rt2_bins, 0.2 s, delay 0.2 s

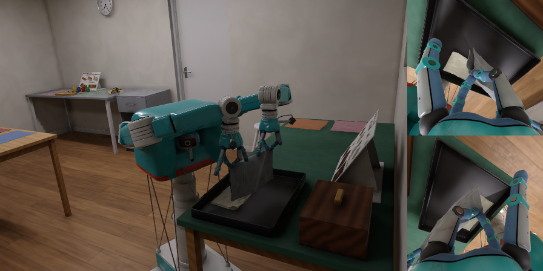R 509 -112 207, 1 0 -100, -99 -11 -1, 0, tips 0 0 119, 83 0 119, 0 10 120, -75 0 122. L 492 104 208, 0 -1 -100, 99 12 0, 0, tips 0 5 120, 76 0 122, 0 -7 120, -75 0 122. Base. Camera 1254 -785 635, -77 57 -29, 62 78 -8

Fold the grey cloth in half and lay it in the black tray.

0 128 128 128 128 128 128 255 128 128 128 128 128 128 128 128 128 128 128 128 128 128 128 128 128 128 255 128 128 128 128 128 128 128 128 128 128 128 128 132 126 138
